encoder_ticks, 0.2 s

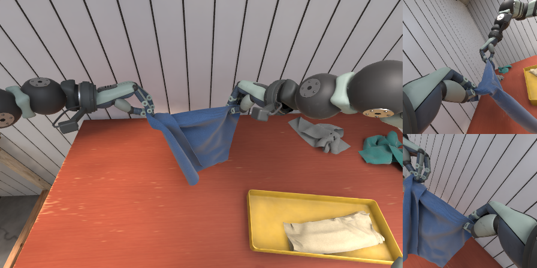R joints 128 56 81 128 52 6 -20, 471 -93 1209, 14 43 -89, 94 24 25, 0, tips 12 38 103, 19 43 106, 3 38 106, -11 38 102. L joints 106 65 87 111 23 -30 -67, 472 101 1210, -4 -63 -78, -51 68 -52, 0, tips 10 -37 104, 18 -39 104, 3 -40 105, -10 -38 102. Torso joints 803. Base. Head -3 50. Camera 131 -4 1531, 64 -3 -77, -5 -100 0
3504,2680,2974,3505,2639,2120,1823,0,12,38,103,19,43,106,3,38,106,-11,38,102,3255,2790,3038,3315,2313,1710,1289,0,10,-37,104,18,-39,104,3,-40,105,-10,-38,102,803,0,0,2048,2015,2617

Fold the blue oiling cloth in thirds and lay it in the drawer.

3511,2685,2975,3516,2644,2118,1831,0,19,71,80,14,18,92,5,26,97,-11,38,102,3195,2788,3041,3274,2221,1616,1278,0,18,-74,79,14,-16,90,5,-28,98,-10,-38,102,803,0,0,2048,2014,2617
